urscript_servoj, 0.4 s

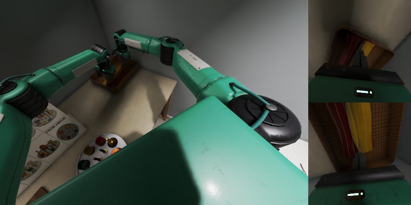R joints 81 17 -87 38 -93 71 -101, 848 -203 838, 18 12 -98, 83 52 22, 2. L joints 85 -2 -98 52 -102 80 -164, 742 -44 839, 18 12 -98, 63 75 21, 2. Torso joints 584. Base. Head -32 57. Camera 117 -38 1361, 46 -29 -84, -53 -85 0
servoj([1.4209, 0.2886, -1.5160, 0.6677, -1.6272, 1.2434, -1.7588]) # right
rq_move(251) # right
servoj([1.4853, -0.0336, -1.7183, 0.9062, -1.7766, 1.3910, -2.8677]) # left
rq_move(251) # left
set_torso([0.584])
set_base([0.000, 0.000, 0.0000])
set_head([-0.5547, 0.9962])

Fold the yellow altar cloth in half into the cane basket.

servoj([1.3951, 0.2923, -1.5405, 0.6673, -1.6324, 1.2829, -1.7571]) # right
rq_move(255) # right
servoj([1.4400, -0.0391, -1.7076, 0.9041, -1.7519, 1.3741, -2.8695]) # left
rq_move(255) # left
set_base([0.000, 0.000, 0.0005])
